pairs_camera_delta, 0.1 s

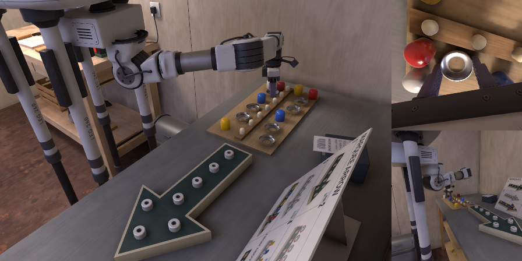R 336 -172 1228, 12 82 56, -16 57 -80, 53. Base. Camera 597, -7 -82 -56

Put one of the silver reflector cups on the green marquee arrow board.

position x=-1 y=-12 z=-8 grip=-10
